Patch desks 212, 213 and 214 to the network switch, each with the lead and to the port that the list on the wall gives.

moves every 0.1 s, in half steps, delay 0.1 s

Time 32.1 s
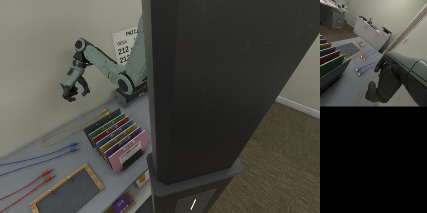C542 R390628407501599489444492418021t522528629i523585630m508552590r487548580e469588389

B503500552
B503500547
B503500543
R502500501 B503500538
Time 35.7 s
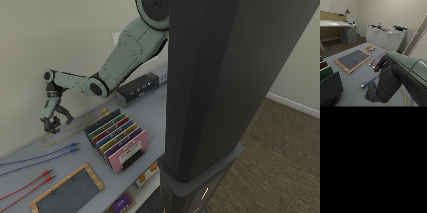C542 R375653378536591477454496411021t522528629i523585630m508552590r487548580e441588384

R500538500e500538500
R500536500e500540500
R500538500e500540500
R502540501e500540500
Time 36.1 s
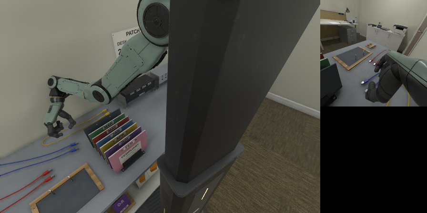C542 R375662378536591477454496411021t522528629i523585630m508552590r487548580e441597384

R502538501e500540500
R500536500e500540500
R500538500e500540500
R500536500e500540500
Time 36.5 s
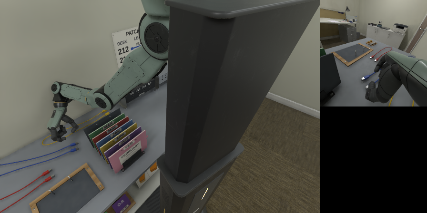C542 R375671378536591477454496411021t522528629i523585630m508552590r487548580e441606384

R500528500e501542498
R500514500e501528498
hold
hold
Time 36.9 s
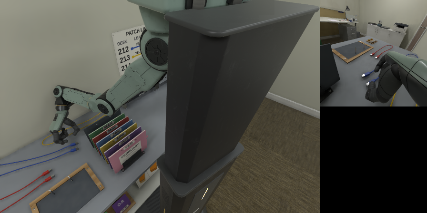C542 R375676378536591477454496411021t522528629i523585630m508552590r487548580e442614384

hold
hold
hold
R498522492500498500500
R494542483
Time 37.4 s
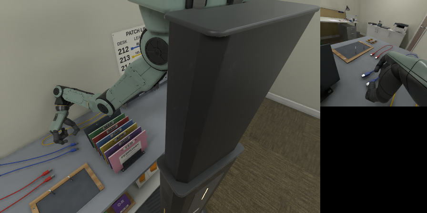C542 R375676378536591477454496411021t522528629i523585630m508552590r487548580e441614384

R494548483500498500500
R495546488
R498540495
R500530500
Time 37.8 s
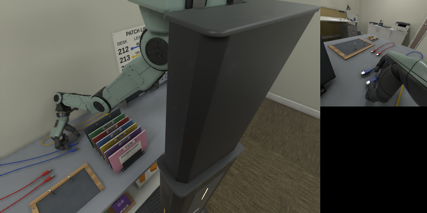C542 R374686375537590478455496411021t522528629i523585630m508552590r487548580e437610384

R501516503
hold
hold
R501508498500498500500t497498501
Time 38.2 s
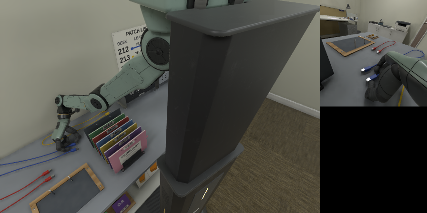C542 R374689375536591478455497411020t524530628i523585630m508552590r487548580e435608385

hold
Rt496498502i500500501
Rt495498502
hold
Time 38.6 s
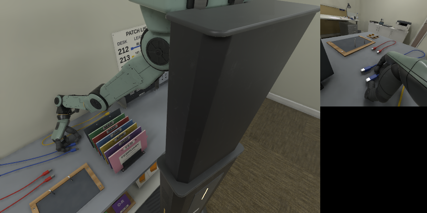C542 R374689375537591479456497410020t524529628i523584630m508552590r487548580e435607385

Rt496500501i500499500
R501508498t497504501i500495500
R498508495t498504501
Ri501495500
Ri501495500
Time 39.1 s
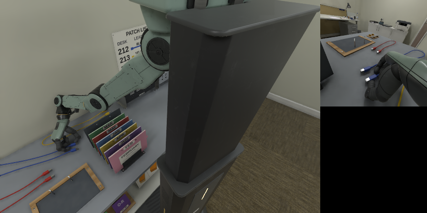C542 R374689375537591479456497410016t525531628i523580630m508552590r487548580e435607385

Rt498503500i501495500
Ri500495500
Rt497504500i500495500
Ri500495500
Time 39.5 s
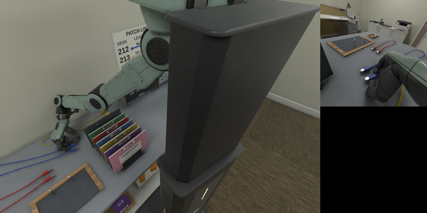C542 R374689375537591479456497410011t525533628i524574630m508552590r487548580e434607385

Rt498504501i501495500
Rt498504501i501495500
Rt498504501i500495500
Rt498504501i499501500
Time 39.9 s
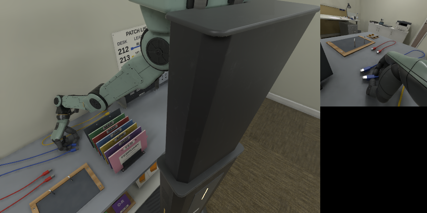C542 R373689375537591479456497410004t524537628i525568631m508552590r487548580e434607385

Rt499507498i501493496m500500498r500500499
Rt500515493i503485491m500499496r500500496
Rt501521489i505479487
Rm500500496r500500496
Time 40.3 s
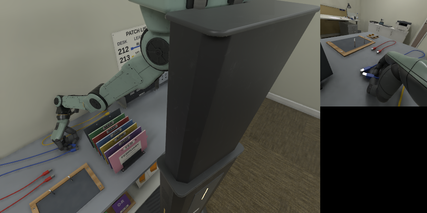C542 R373689375537591479456497410000t525540627i526566630m508552587r487548577e434607385

Rm500500496r500500497
Rt501521490i505480487m500500496r500500497
Rm500500496r500501497
hold
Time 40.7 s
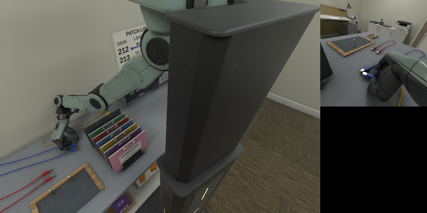C542 R373689375537591479456497410000t524540627i525566630m508552582r487548573e434607385

Rm500500496r500501497
hold
Rm500501497r500501497
hold
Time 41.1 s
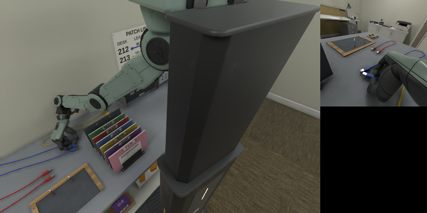C542 R373689375536591479456497410000t524540627i525566630m508552577r486550569e434607385

hold
Rt500515493i503485491m500501499r500501499
Rt500504498i501495498m500499500r500500501
Rt500499500i500501500m500499501
Rr500499501
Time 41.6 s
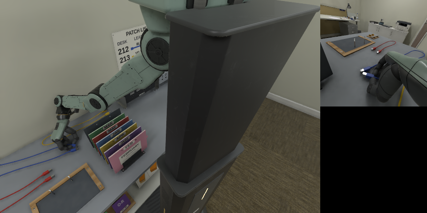C542 R373689375536591479456497410000t524540627i525566630m508553577r486551568e434607385

Rt500499500
Rt500498500i500501500
Rt500496501i499504501
Rt499493502i498510500m500500504r500499503
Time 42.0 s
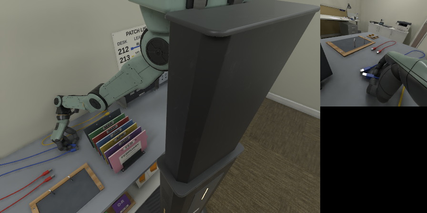C542 R373689375536591479456497410002t525538626i525567630m508552577r486550569e434607385

Rt498493503i498512501m500500507r500499507
Rt497493503i498511501m500500507
R503506502t497497503i499504501m500500508r500500507
Rt498497502i500499500
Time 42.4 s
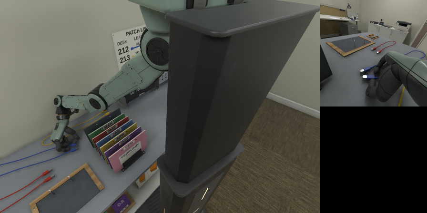C542 R373689374537591479456497410012t524535627i523579630m508552585r487549576e434607385

Rt498504499i501492497m500501502r500500501
R507508499t500511496i503485494m500500497r500500497
R511506497t500518493i504481491m500500496
R512504495t500514496i502487495m500500496r500500497
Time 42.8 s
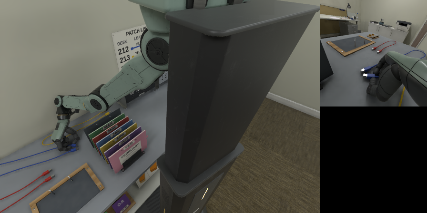C542 R374689375536591479456497410001t524541625i525570627m508552586r487549577e435608385

R512502495t500508498i501492497m500500496r500500497
R509504496t499504500i500494499m500500496r500500497
R506506497t499501500i500497500m500500496r500501497
Rt499497502i499500502m500500496r500501497
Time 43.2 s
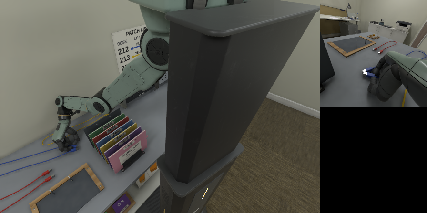C542 R375689374536591479456497410000t523543626i525570629m508552581r487549573e438611383

Ri500500501m500501497r500501497
Rt500500501i500498500m500501501r500501500
Rt501507498i502491496m500500503r500500502
Rt501515494i503484492m500500502r500500501
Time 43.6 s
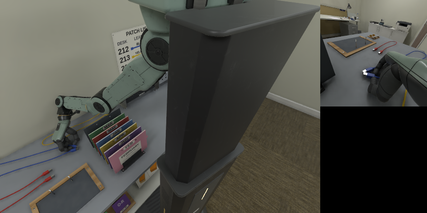C542 R375689374536591479456497410000t523542626i524570630m508553579r486550571e438611383

Rt502519491i504481489m500500499r500500499
Rt502519491i504480488m500501497r500501497
Rt502520491m500500497
Rm500501497r500501498
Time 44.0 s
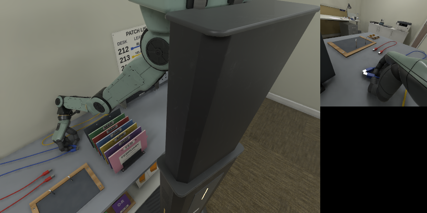C542 R375689374536591479456497410000t523543626i524569630m508553578r486551569e438611383

Rt502520490
hold
R503506499
R503498499e503494499
R503484499e503480499
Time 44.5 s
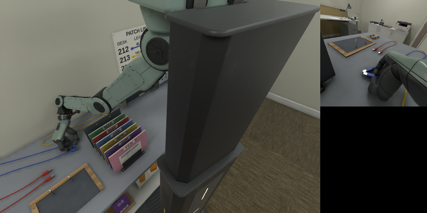C542 R376689374536591479456497410000t523543627i524569630m508554576r486551568e438611383

R503464499t502518491i504481489m500500499r500501499e504470500
R502450501t501514493i503484491m500500498r500501498e505466498
R502452501t501509496i502488494r500501498e505464498
R500460500t500508496i500490494e503462499
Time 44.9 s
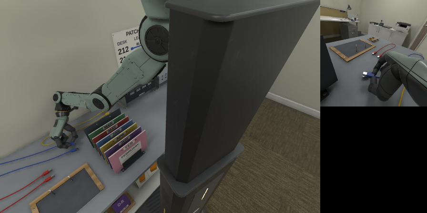C542 R376680374536591479456497410000t523544628i528569631m508554575r486552567e439605383

R500464500t501508496e502462501
R500464500m500500501r500499501e500462500
R502464501e500462500
R500462500e500462500
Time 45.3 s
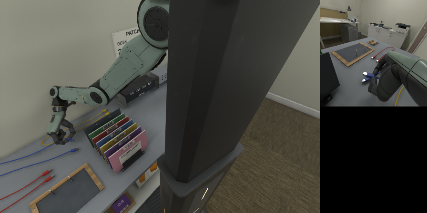C542 R376672374537591479456497410000t522543628i524569631m508554575r486552567e439597383

R500462500e500462500
R500464500e500462500
R500468500e499460502
R500478500e495458502
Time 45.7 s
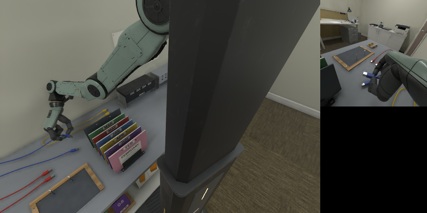C542 R376664374537591479456497410000t522543628i524569631m508554575r486552567e439589383

Re496476503
hold
hold
hold
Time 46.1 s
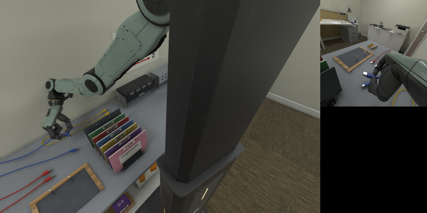C542 R376662374537591479456497410000t522543628i524569631m508554575r486552567e438583383

hold
R495494493499512497500
R487490486498526492500
R483486481497538485500t502510495i502490494
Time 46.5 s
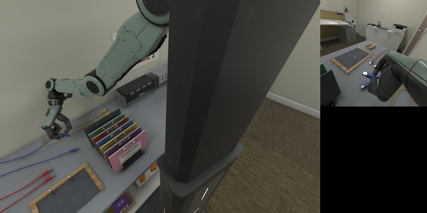C542 R375661373537590476450497413000t522543628i524569631m508554575r486552567e439585383

R482482479495548481500t502512494i503488493
R488482480489550478500t502515493i503486492
R498482487485550473500t502517491i503484490
R509482496482548471500t502518490i502482489
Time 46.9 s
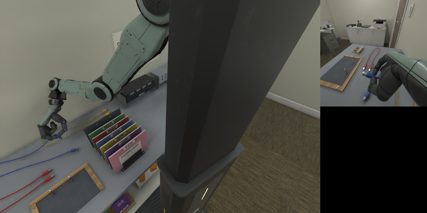C542 R372657368539581457423503436000t523544628i526569631m508554575r486552567e445590381

R520484502480544470500t503520488i503480487
R527488508477542467500
R534492517474540465500t503519489i504481488
R541494525472538464500t503517491i503483490
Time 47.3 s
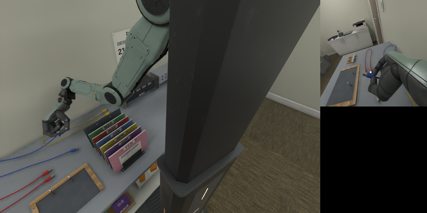C542 R376653368538563432408516464000t523544628i525569631m508554575r486552567e455596381

R547496531472536464500t502513493i502487492m500500499r500501499
R552498538473534462500t502509496i502491495
R553498544471534461500
R555502549471534461500t502511494i502488493m500500501r500500501
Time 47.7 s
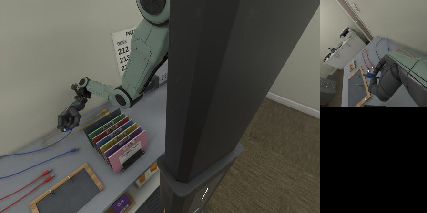C542 R387651374529536411408537485000t522543628i524569631m508554574r486553566e465601382

R560504552471532461500t503513493i503486492
R562506558473532462500t503515492i504485491r500499501
R563508563475534463500t503517490i503483489
R566510567475534463500t502520488i498481487
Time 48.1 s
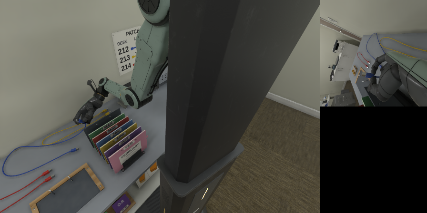C542 R399651386510509401421561498000t523543628i535567631m508554575r486552567e475604384

R567512569475534463500t504521487
R568516570478536462500t505521488i501479487
R572518572480538461500
R573520575482538462500
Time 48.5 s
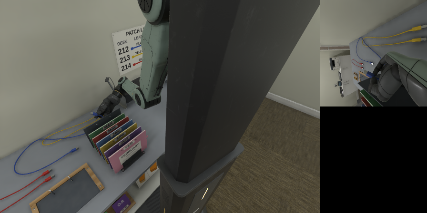C542 R414653402480491402442581505000t523544628i524569631m508554575r486552567e485606385

R575522574481538464500
R575522574483538465500
R575524572486538467500
R579526567488538468500
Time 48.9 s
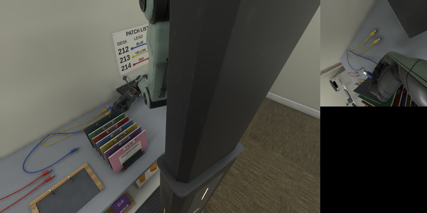C542 R429657419448487416468595506000t523543628i524568631m508554575r486552567e494607386

R581524564488538468500
R583524560488536468500
R582524558490536469500
R583522553491536472500
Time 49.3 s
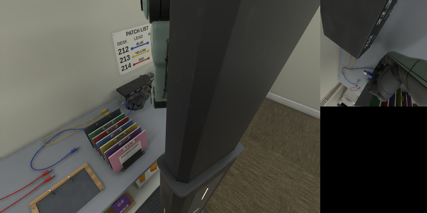C542 R447663433423495436493600501000t523543628i524568631m508554575r486552567e501608385

R579522547491534475500
R563516535493526480500
R542510523494516485500
R520506513498508492500
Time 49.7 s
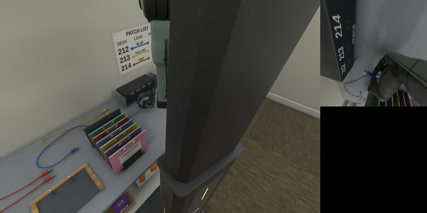C542 R462668443410505456509599493000t523543628i524568631m508554575r486552567e506608384

Rt503521488i504481488
Rt503519489i503483490
Rt503515492i503487493m500500499r500501499
Rt502510495i501490495
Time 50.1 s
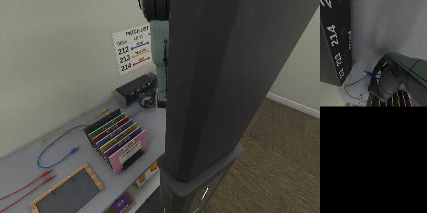C542 R464669444409507458511599492000t523544628i527569631m508554575r486552567e506608385

hold
hold
hold
hold
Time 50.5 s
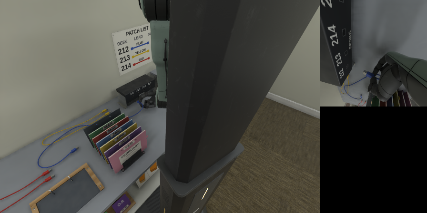C542 R464669444410507458511599493000t523543628i525569631m508554574r486553566e506608385

R491502511503498502500
R483506522507496504500
R477508528506496506500
R475508532506496506500t503513493i502488494m500500501r500499501
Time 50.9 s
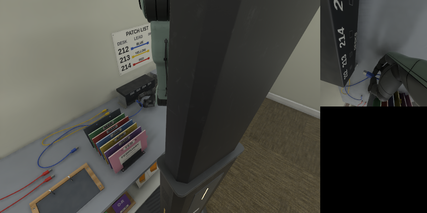C542 R461669447410506456509600496000t523543628i525569631m508554574r486553566e506607388

R477506528506496506500t503515491i502486492
R484506521506498506500t503517490i502484491
R491504511t503519488i503482489
Rt503521487i503480488
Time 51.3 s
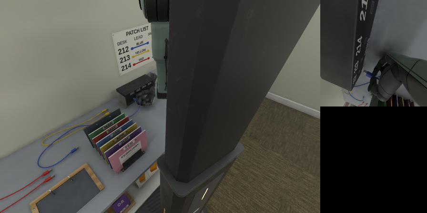C542 R457671453411504454504600500000t523544628i527568632m508554575r486552567e505604396

R500498500501500498500t503517490i500483490r500500499
Rt503513493i501487493m500500499r500501498
Rt502511495i500490495r500501499
hold
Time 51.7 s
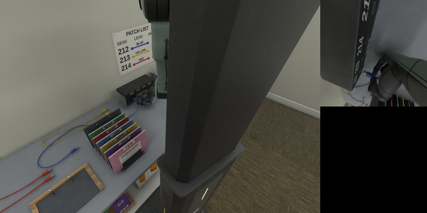C542 R457671453411505454505600500000t523544628i526569632m508554575r486552566e505604396

Rr500500501
hold
R500500500501502503500
R496502503513510514500
